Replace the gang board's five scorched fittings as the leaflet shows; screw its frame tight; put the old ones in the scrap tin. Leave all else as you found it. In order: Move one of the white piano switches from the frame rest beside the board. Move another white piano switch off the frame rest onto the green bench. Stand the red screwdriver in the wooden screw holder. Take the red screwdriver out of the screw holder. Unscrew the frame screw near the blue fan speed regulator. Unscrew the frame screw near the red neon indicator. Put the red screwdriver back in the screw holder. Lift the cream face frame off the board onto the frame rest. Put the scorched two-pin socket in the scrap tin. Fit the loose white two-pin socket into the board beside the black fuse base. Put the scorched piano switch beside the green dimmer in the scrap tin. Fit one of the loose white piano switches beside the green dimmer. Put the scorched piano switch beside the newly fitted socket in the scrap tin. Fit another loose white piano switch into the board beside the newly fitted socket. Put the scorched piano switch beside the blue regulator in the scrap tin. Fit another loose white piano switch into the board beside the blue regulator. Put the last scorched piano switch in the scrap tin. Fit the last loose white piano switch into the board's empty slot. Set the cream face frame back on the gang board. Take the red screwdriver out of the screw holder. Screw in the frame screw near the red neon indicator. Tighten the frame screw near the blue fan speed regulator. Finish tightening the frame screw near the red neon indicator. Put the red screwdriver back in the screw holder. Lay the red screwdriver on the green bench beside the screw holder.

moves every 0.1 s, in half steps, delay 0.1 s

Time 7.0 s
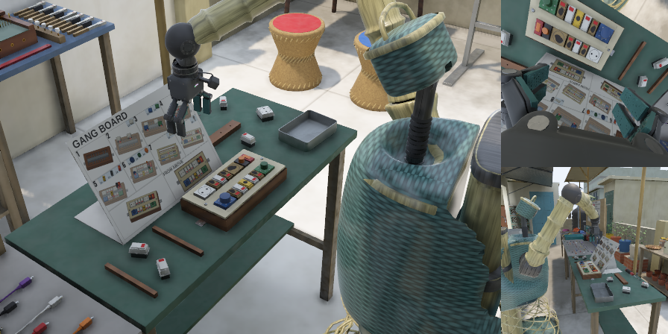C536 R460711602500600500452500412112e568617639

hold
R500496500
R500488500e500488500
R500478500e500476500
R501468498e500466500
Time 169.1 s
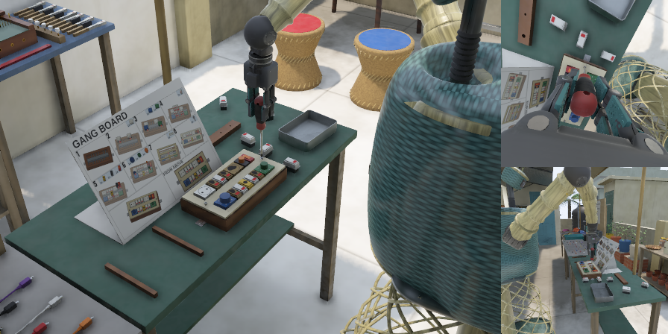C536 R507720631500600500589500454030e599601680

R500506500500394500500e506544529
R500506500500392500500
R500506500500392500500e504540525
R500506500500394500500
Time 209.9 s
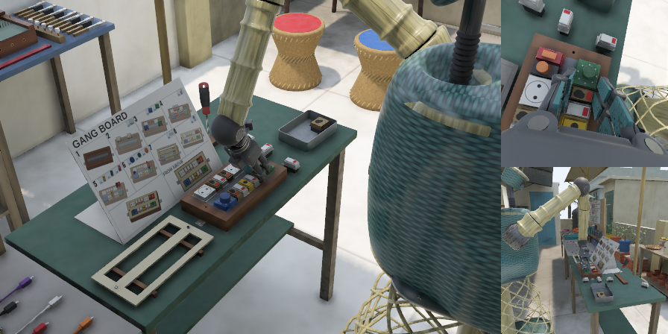C536 R504754611532585542580500440041e531600623

R505444503e537462509
R511450515e540466516
R518460530e543470523
R535474551500502500500e545476534
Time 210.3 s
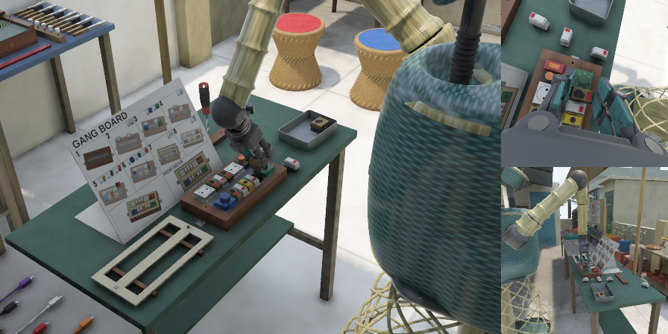C536 R505742612532585542580500440040e539592626

R546486569e549480542
R553500581500504500500e548488546
R555508585e545494547
R558508585501502498500e545496547
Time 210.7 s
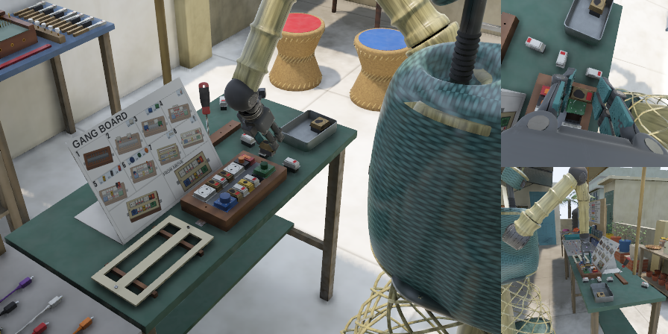C536 R514739626532585541579500439040e550587635

R558508585501502498500e545496547
R558508585502504501500e548496543
R556510584502504501500e548498543
R556510584e549502545
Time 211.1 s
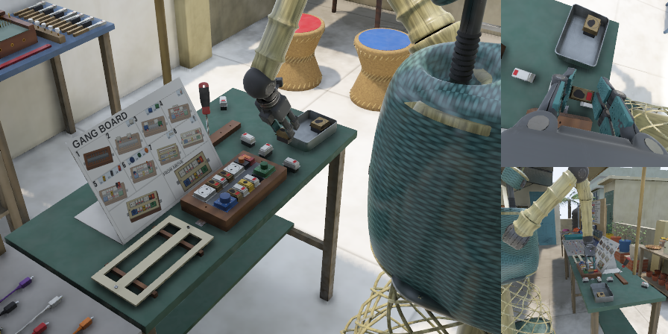C536 R527741645533585541578500437040e561586645

R558508585501502498500e550502543
R558508585501504498500e553502540
R556510584e550504537
R550510579502502501500e546506535
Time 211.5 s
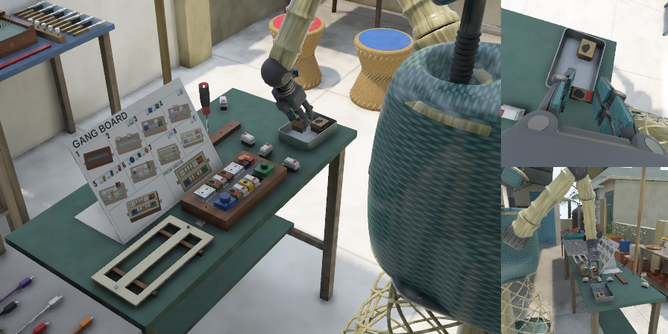C536 R540743663535585540576499435040e573587655

R544512570502502501500e538506529
R531520549e518514523
R519524528e498518516
R506516512
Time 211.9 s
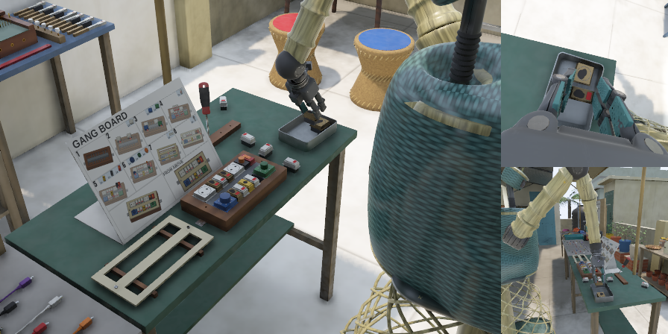C536 R550747678535585539575500434040e581589663

hold
R500498497500502500500
hold
R500500500500500500500
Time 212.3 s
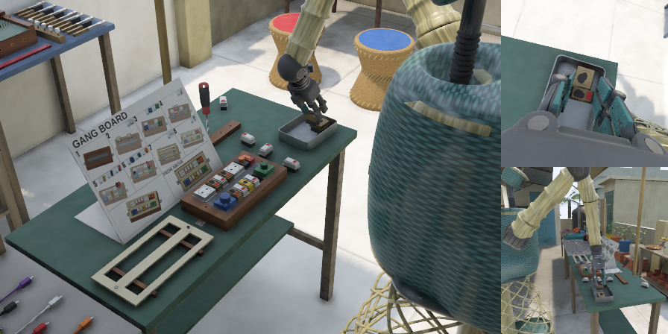C536 R551749680535585540575500434040e580590664

hold
R500502500
R498514499
R498528499
